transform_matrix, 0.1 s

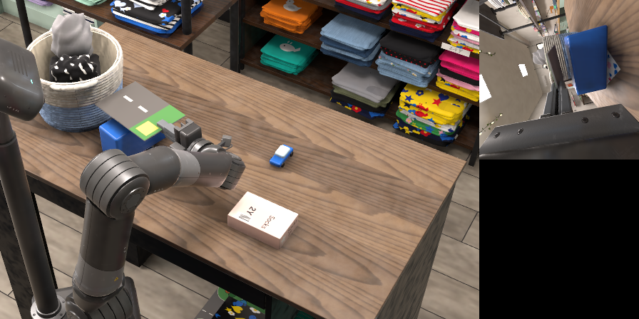R 265 363 134, -51 86 -5, 4 -3 -100, 3. Camera 96 -1076 1430, 17 69 -70, 97 -23 1
matrix: 0.862 0.038 -0.506 0.265 0.507 -0.035 0.861 0.363 0.015 -0.999 -0.049 0.134; gripper: 0.003

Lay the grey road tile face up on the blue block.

matrix: 0.867 0.030 -0.497 0.256 0.498 -0.031 0.867 0.374 0.010 -0.999 -0.042 0.123; gripper: 0.000
